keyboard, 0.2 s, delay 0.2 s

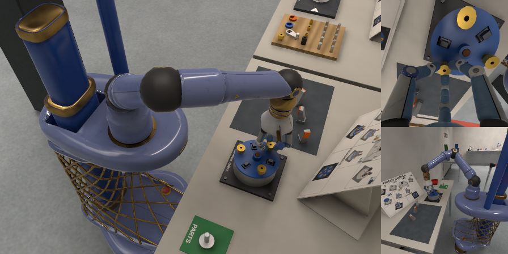R 228 870 619, 0 100 -1, -82 0 57, 18, tips 0 -17 146, 16 7 146, -14 9 146. Base. Camera 1817, -1 78 62, 100 2 0

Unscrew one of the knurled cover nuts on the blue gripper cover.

> f1 s3 x15
